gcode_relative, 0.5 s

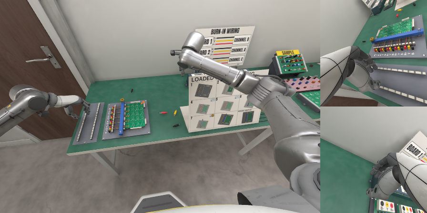R 763 -239 175, 0 0 -100, 97 -23 0, 40, tips 14 23 134, 26 79 136, 7 78 136, -11 44 71. L 599 343 70, 0 0 -100, -64 77 0, 31, tips 15 -27 134, 25 -74 135, 7 -74 135, -12 -75 131. Base. Camera 134 -10 598, 65 -10 -75, -15 -99 0

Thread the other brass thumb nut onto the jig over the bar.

T1 G91 G1 X-19.5 Y-119.6 Z9.2 A-0.1 B-0.1 C-6.1 S39.8
T2 G91 G1 X-0.1 Y-0.4 Z0.2 A0.0 B0.0 C0.0 S30.6
